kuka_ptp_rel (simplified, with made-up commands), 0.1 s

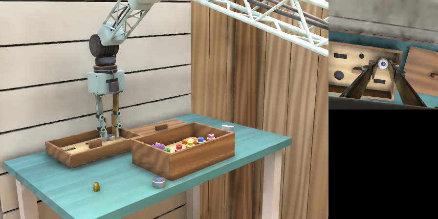R joints 52 67 57 0 57 -2, 670 -809 44, 0 0 -100, -76 -65 0, 38. Torso joints 178. Base. Camera 442 604 484, 1 -97 -24, -100 0 -2

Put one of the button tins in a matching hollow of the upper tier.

PTP_REL {A1 0.00, A2 0.05, A3 -0.05, A4 0.00, A5 0.02, A6 0.00}
GRIP(48.4)
